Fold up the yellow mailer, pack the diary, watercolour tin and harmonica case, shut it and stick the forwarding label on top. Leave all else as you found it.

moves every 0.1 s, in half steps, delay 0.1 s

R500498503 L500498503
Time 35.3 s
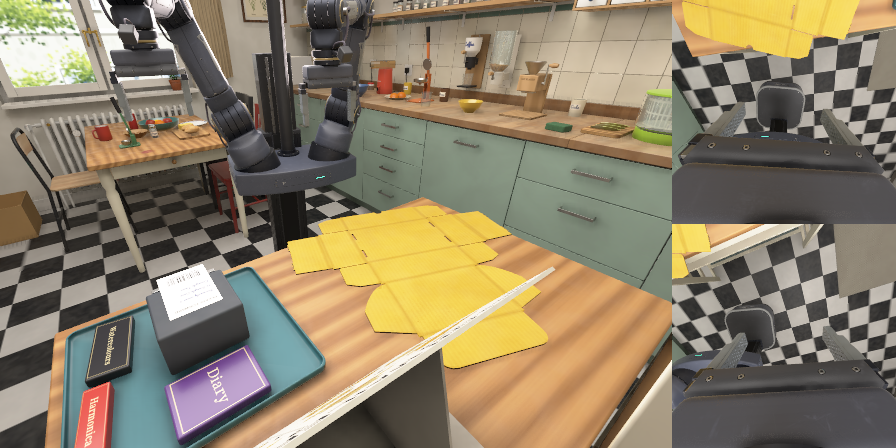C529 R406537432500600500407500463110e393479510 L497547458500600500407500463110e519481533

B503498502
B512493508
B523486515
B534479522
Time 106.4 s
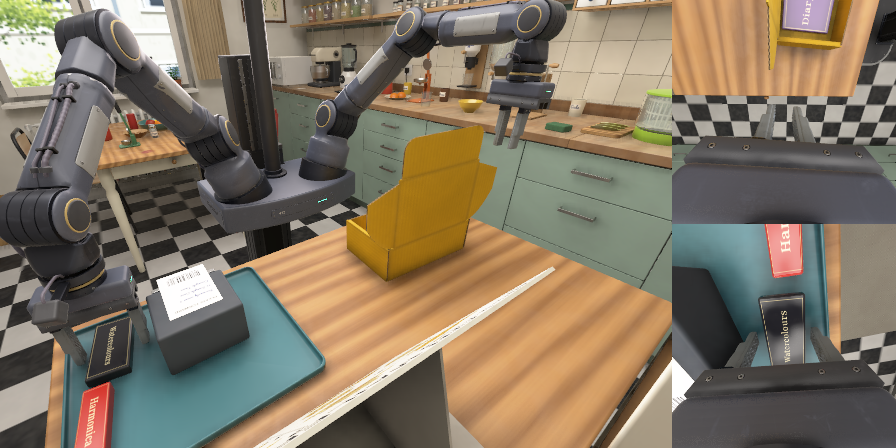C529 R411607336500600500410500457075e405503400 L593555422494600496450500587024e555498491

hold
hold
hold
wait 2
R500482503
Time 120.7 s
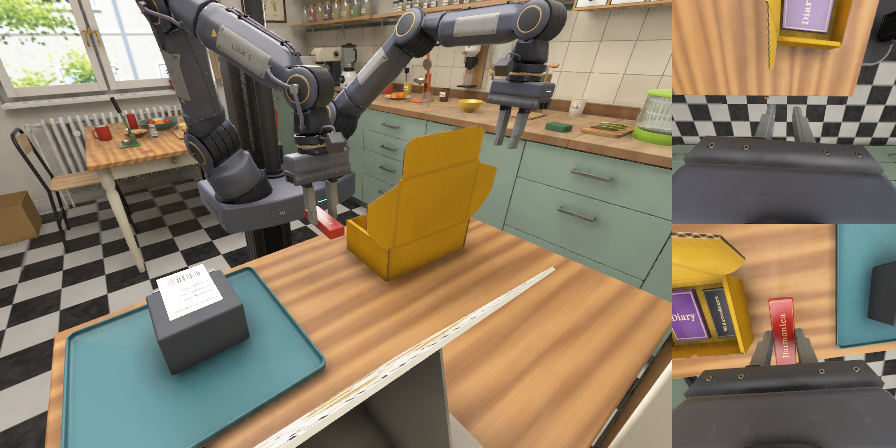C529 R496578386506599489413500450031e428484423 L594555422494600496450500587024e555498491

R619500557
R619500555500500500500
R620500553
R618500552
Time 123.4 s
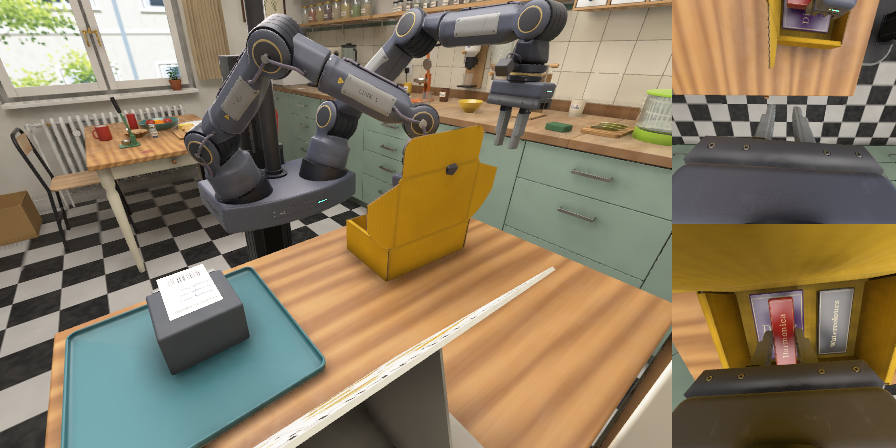C529 R546598408506599489413500450031e473505426 L594555423493600496450500587024e555498491

R497510500
R497502500
hold
hold
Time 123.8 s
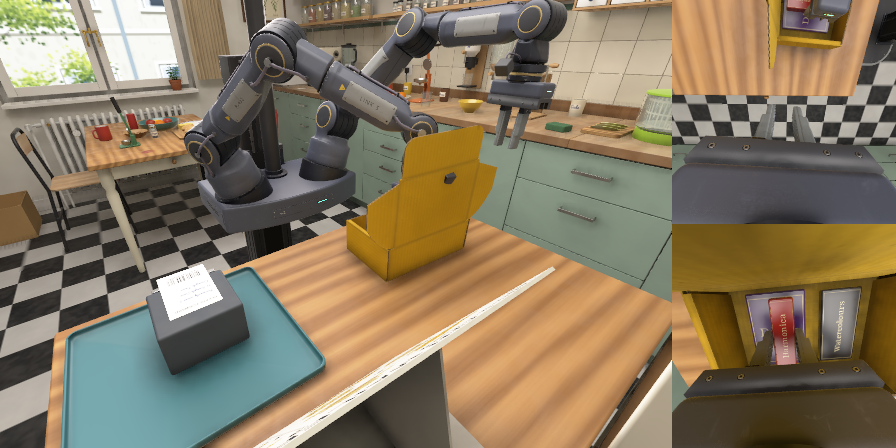C529 R546601408506599489413500450035e474506425 L594555423493600496450500587024e555498491

hold
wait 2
R496482502500492497500
R496462502499484494500
R495434503498470490500
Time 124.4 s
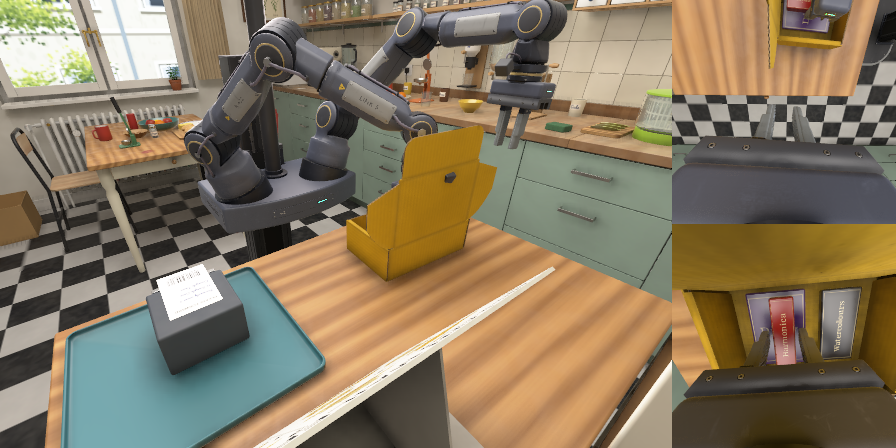C529 R546600408507599490415501448041e473505425 L594555423493600496450500587024e555499491

R489410504496456486483
R468408494496448483500
R443420481496444483500
R419440466496444483500
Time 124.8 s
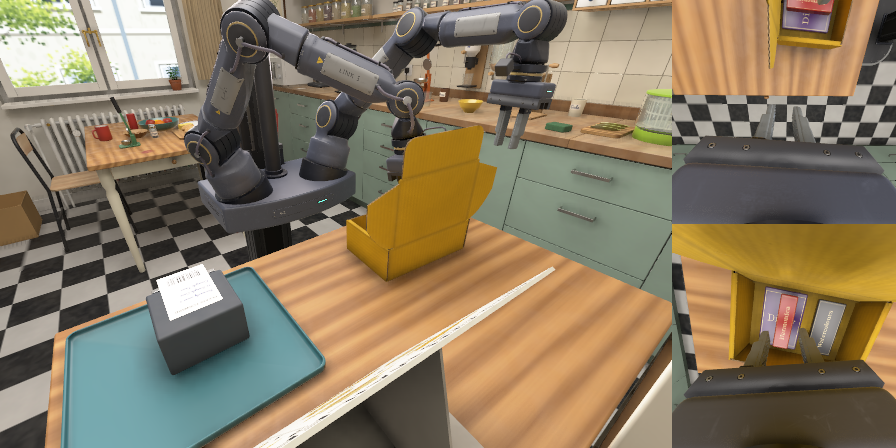C529 R543583408520598491434506425041e460495423 L594555423493600496450500587024e555498491

R402452458496444483500 L496498499
R393456453496442483500 L488500490
R396458453497442485500 L475502474
R409460447497444485500 L462504455501500498500
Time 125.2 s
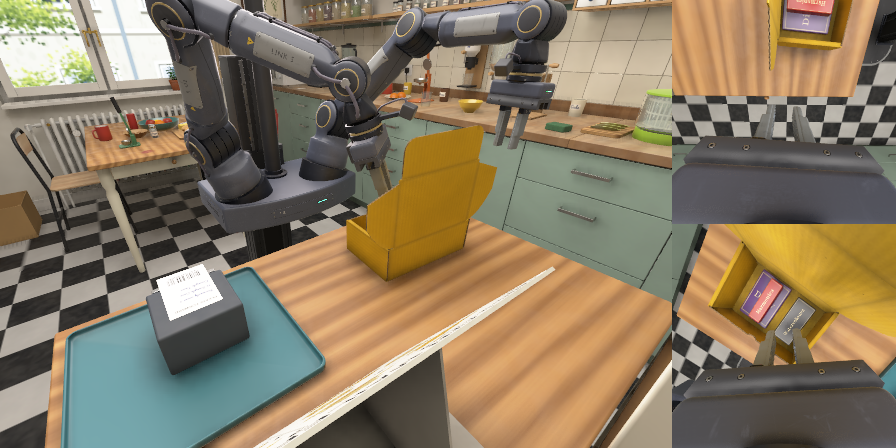C529 R524572399534594499473509404024e432488417 L593555422493600496450500587024e554499490

R420462436497442482500 L454504443
R444466417497442482500e445536454 L460504451
R469470403496444483500 L472502469
R493480411496450486500 L486500483
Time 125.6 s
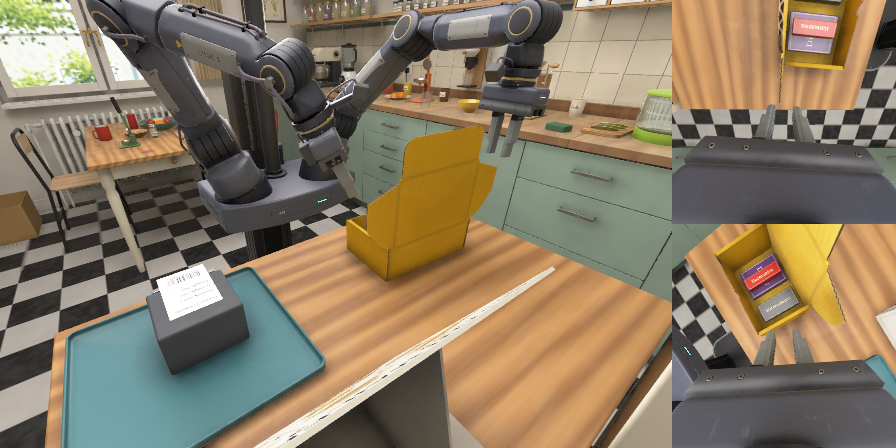C529 R507563385544589513516506401024e413491411 L584556411494600497450500587024e552501483

R511488428497458487500 L494500495
R518498450498470490500
R520504473498480493500 L499498504
R515504489
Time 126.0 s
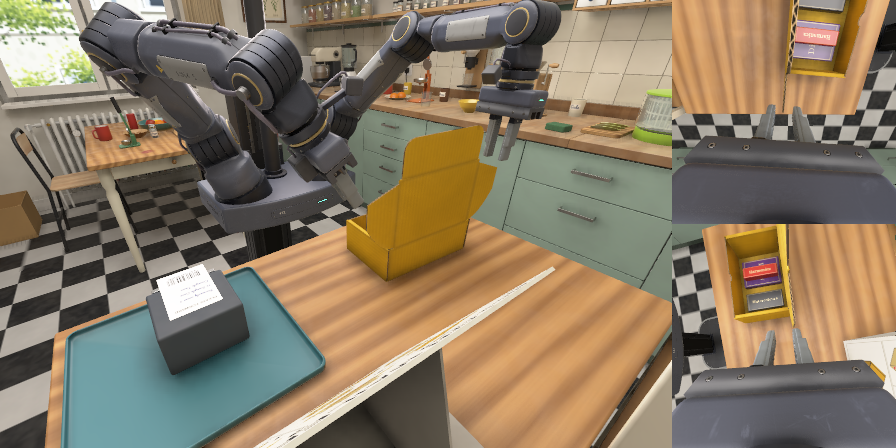C529 R507561369546585525546501411024e416503399 L582557409494600497450500587024e551501481

hold
R502500501
hold
hold
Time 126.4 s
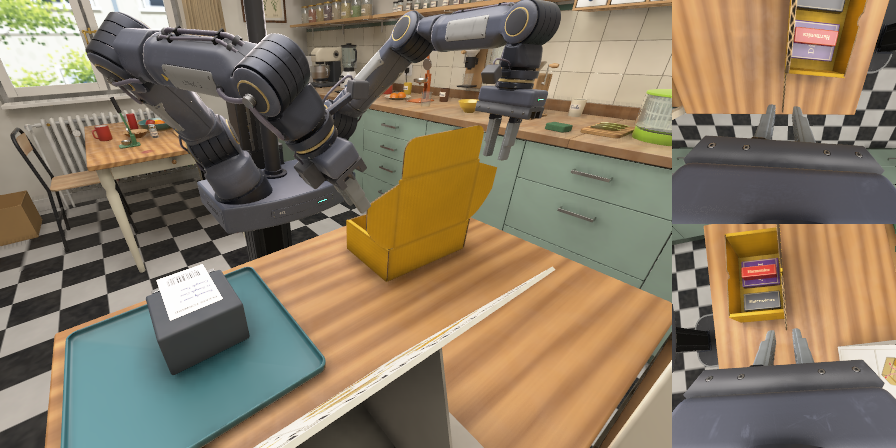C529 R509561367546585527550500413024e418505397 L582556409494600497450500587024e551501481

hold
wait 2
R502498504
hold
hold
